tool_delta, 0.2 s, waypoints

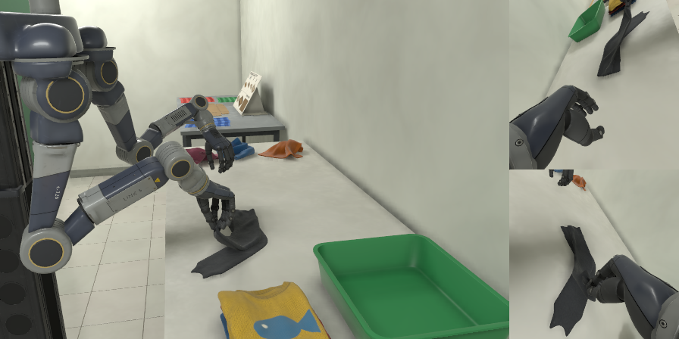R -106 464 1000, 5 100 6, 61 -8 79, 0, tips 14 41 125, 21 48 125, 3 51 127, -12 47 122, -28 49 109. L -141 473 1484, 0 100 0, -72 0 70, 33, tips 15 -23 124, 21 -71 125, 4 -71 125, -13 -71 121, -27 -73 109. Base. Camera 1377, 0 31 95, 100 1 0

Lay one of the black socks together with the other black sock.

R498490514499500500500t503520492i499492496m501491496l500500500 L510478495500500508486t500491500i500504500m500505500r500505500l500505500 B500500500
